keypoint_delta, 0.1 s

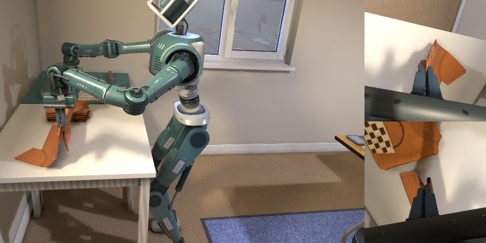R -501 557 1595, 0 100 0, 98 0 18, 4. L -429 559 1211, 0 100 1, -98 0 -18, 4. Base. Camera 1526, 3 39 92, 100 -8 0

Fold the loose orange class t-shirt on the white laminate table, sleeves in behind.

R508504502496500500505500501 L509504502504500500495500498 B500500500
